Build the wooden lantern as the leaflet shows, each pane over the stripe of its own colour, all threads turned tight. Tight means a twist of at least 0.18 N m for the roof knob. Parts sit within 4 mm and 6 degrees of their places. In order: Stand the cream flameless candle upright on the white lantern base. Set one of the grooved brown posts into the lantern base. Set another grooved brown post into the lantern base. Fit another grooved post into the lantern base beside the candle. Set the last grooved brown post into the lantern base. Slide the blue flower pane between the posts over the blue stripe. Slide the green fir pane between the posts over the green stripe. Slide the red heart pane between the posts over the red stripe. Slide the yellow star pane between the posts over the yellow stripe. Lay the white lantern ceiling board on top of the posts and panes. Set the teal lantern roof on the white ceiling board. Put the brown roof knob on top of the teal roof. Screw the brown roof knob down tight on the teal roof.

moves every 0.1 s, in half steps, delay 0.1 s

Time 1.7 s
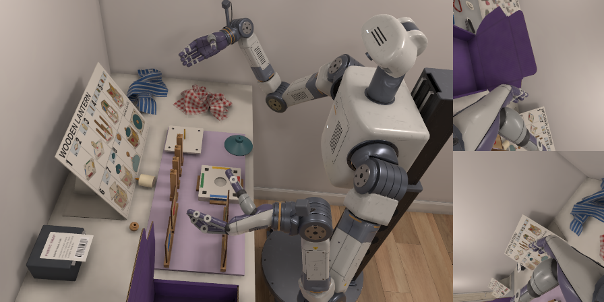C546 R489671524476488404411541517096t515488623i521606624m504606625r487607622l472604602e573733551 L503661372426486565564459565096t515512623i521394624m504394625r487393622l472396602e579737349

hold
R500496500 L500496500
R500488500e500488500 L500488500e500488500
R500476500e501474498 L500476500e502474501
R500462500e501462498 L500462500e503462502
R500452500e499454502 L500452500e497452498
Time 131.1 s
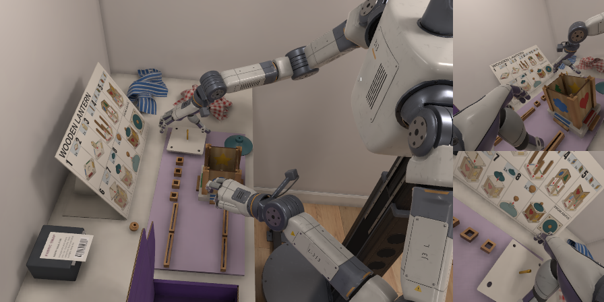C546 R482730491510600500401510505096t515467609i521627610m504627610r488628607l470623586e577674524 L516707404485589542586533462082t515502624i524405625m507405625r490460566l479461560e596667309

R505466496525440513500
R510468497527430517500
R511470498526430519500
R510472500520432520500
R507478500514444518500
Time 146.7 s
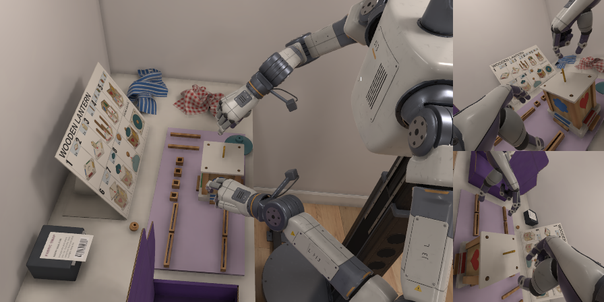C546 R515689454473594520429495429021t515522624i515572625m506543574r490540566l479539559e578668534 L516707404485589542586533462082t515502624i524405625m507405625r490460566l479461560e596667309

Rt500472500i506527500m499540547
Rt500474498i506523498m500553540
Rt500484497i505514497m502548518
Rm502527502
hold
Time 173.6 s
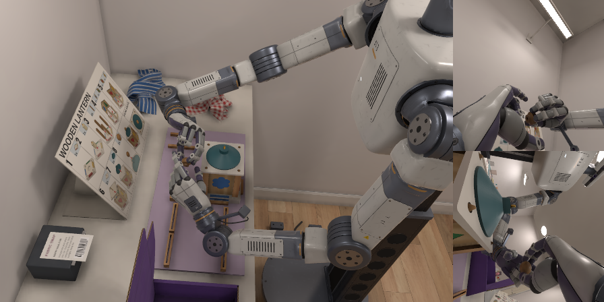C546 R487692425489539409577446467018t515528624i524562625m506562625r491540560l480539554e543659496 L487693420478496597561577517056t515502624i515405625m507457574r490460566l478461559e585690364

R515462530520478500500e486466534 L519498477483498496500
R525456523537464500500 L531496480469496492500
R533464519550452502500 L545496485452492488500
R539474518557446506500 L554498487441492483500
R540482516558444512500 L558502485437490482500
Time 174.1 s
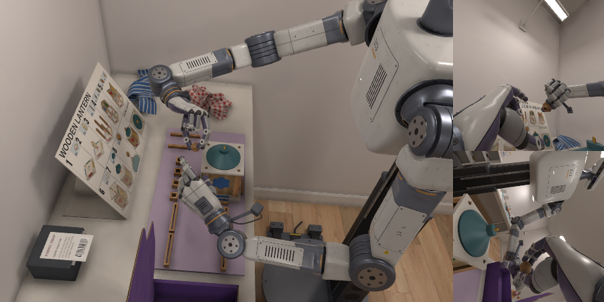C546 R494685433512563423586454476018t515528624i524562625m506562625r491540560l480539554e539651502 L494693416475524594567575499056t515502624i515405625m507457574r490460566l478461559e596690351

R536488516550450513500e467440484 L550506484446492483500
R525494513535464513500e473448493 L536508487459494488500
R516498509523476509500 L521510491474496491500
R514500508517480507500 L517510497480496493500
R514498505517482507500e491474496 L518510498480498493500
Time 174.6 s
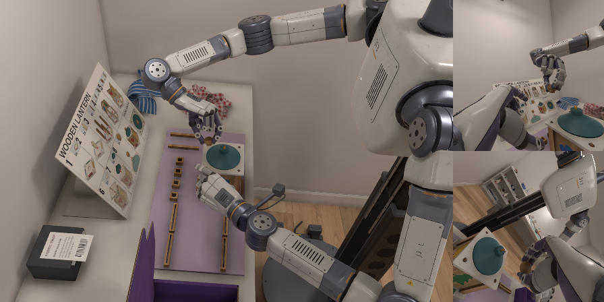C546 R502684437525586454595469493018t515528624i524562625m506562625r491540560l480539554e532638500 L505697412475559577576561477056t515502624i515405625m507457574r490460566l478461559e597675319

R514498505516482509500e488468499 L518506496480498493500e404396424
R515496506517480510500e490470500 L519510487479496492500e398386437
R521500508521474515500e490462500 L524520480473496490500e409390455
R529502511527468521500e489456502 L532532476464494484500e427408475
R534504514530462526500e490460500 L536534477460494484500e440428487
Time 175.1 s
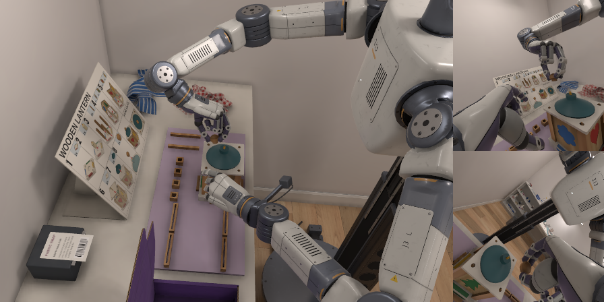C546 R506684440522594474598480508018t515528624i524562625m506562625r491540560l480539554e529630499 L510700409477575562581550469056t515502624i515405625m507457574r490460566l478461559e576651303

R538512515531458529500e493470500 L536530481464496484500
R538520515530458531500 L527522487474498489500
R527530510520470524500 L515514493485500494500
R514534505509484511500 L506506499492500497500
R503524502503496502500
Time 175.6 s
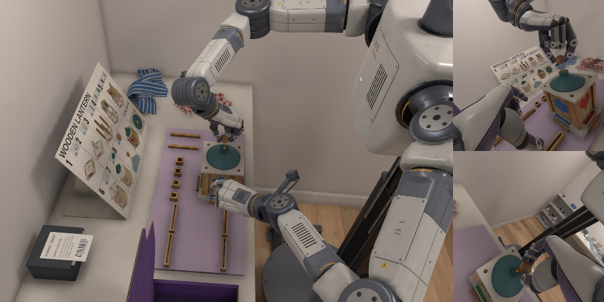C546 R513689444502600500593498536018t515528624i524562625m506562625r491540560l480539554e528623499 L516707404483589543586534462056t515502624i515405625m507457574r490460566l478461559e566640301

hold
L500500500
hold
hold
R501502498499500502500
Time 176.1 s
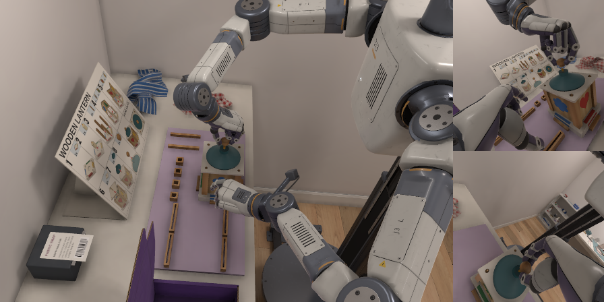C546 R514691444502600501593497537018t515528624i524562625m506562625r491540560l480539554e528625499 L516707404484589542586534462056t515502624i515405625m507457574r490460566l478461559e566639301

R500506497499500504500
R501508498501500506500
R500508500
R500508500
R500508500
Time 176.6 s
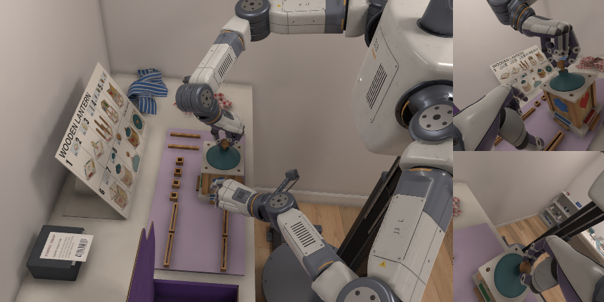C546 R514693444499600502593500537018t515528624i524562625m506562625r491540560l480539554e528625499 L516707404484589542586534462056t515502624i515405625m507457574r490460566l478461559e566639301

R500508500
R500508500
R500508500
hold
hold
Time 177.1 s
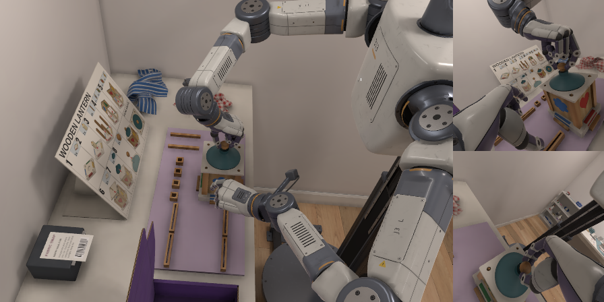C546 R514695444499600501593500537018t515528624i524562625m506562625r491540560l480539554e528626498 L516707404484589542586534462056t515502624i515405625m507457574r490460566l478461559e566639301

hold
R500500500499518502500t502515496m500493497l500499500
R500500500499540502500
R500500500500572500500e513508544
R500500500500598500500
R497500500500614500500e533512585
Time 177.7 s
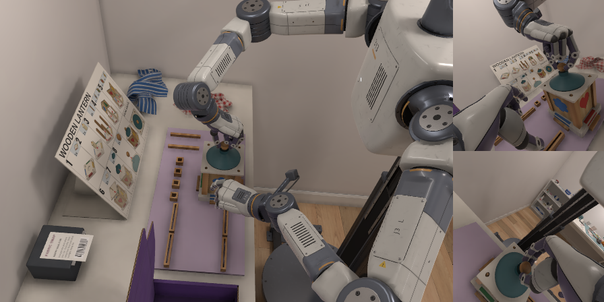C546 R514695444499600502599501511018t515528624i524561625m506562625r491540560l479538555e529628503 L516707404484589542586534462056t515502624i515405625m507457574r490460566l478461559e566639301

R499500502497618500500
R499500502497618500500e550508599
R499500502497618500500
R499502502500620500500e557492592
R499502502499618502500
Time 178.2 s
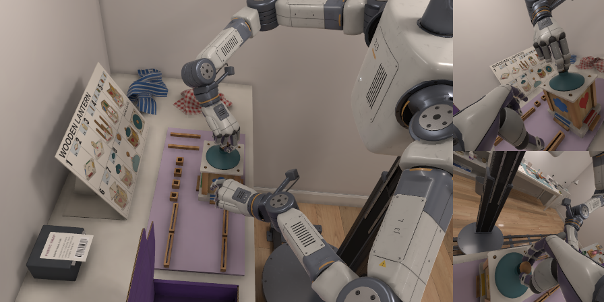C546 R513695444501600502562501422018t515528624i524561625m506562625r491540560l479538555e539630525 L516707404484589542586534462056t515502624i515405625m507457574r490460566l478461559e566639301

R500502503499604502500
R502502501497590500500
R502502501497582500500
R500502500499580502500
R502502501500578500500
